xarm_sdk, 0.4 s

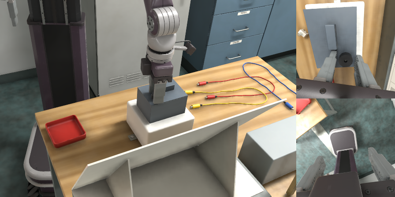R 349 -86 291, -1 0 -100, 0 -100 0, 94. L 546 373 178, 0 1 -100, 99 16 0, 39. Camera 1278 253 777, -76 10 -64, 8 99 7
right.set_servo_cartesian([349.0, -85.5, 291.3, 180.0, 0.6, 0.0])
right.set_gripper_position(850)
left.set_servo_cartesian([546.1, 372.7, 177.6, 179.8, -0.4, 99.0])
left.set_gripper_position(352)

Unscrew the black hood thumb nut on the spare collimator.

left.set_servo_cartesian([545.7, 372.2, 177.5, 179.9, -0.3, 99.0])
left.set_gripper_position(0)
